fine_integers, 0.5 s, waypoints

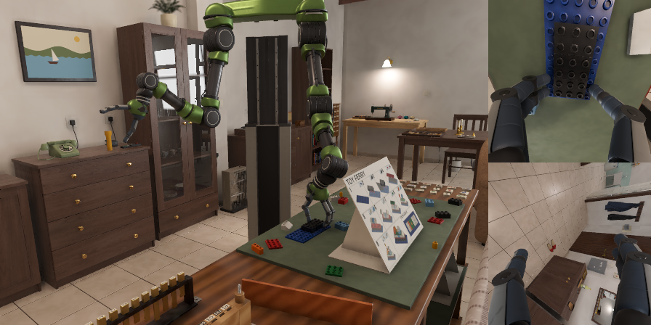R 467 -593 1216, 61 -60 -52, 36 -38 85, 126, tips 0 -75 146, 12 74 147, -12 74 147. L 517 231 840, 1 2 -100, -57 -82 -2, 59, tips 0 39 146, 12 -37 146, -12 -38 147. Base. Camera 1843 134 1350, -97 -14 -20, -13 99 -3
46721,-59270,121630,19970,8233,4762,12610,0,-7487,14558,1152,7368,14672,-1151,7367,14672,51705,23072,84006,-29755,9320,-92,5902,0,3882,14565,1151,-3678,14605,-1152,-3781,14677,0,0,0

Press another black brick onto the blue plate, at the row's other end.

46716,-59219,121631,19971,8233,4764,12610,0,-7483,14560,1152,7360,14675,-1151,7360,14675,44598,35023,95534,-31177,2145,-417,5904,0,3874,14574,1152,-3717,14609,-1151,-3769,14698,8,2,-3
